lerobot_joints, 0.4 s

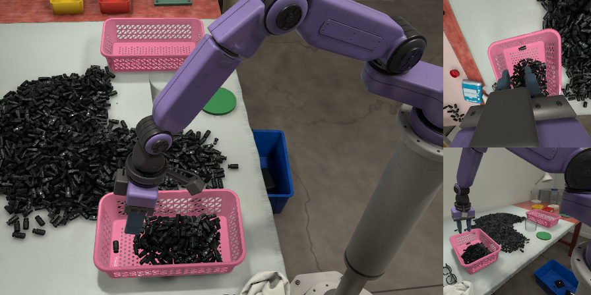R joints 32 -48 58 84 0 25 22, 591 67 127, 22 6 -97, -9 -99 -8, 33. Camera 545 583 901, -14 -65 -75, -99 14 6
{"j1.pos": 31.9, "j2.pos": -48.1, "j3.pos": 57.6, "j4.pos": 84.2, "j5.pos": -0.2, "j6.pos": 25.2, "j7.pos": 21.8, "grip.pos": 35}

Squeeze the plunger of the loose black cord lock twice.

{"j1.pos": 22.2, "j2.pos": -34.8, "j3.pos": 71.0, "j4.pos": 60.1, "j5.pos": -0.1, "j6.pos": 48.7, "j7.pos": 13.8, "grip.pos": 35}
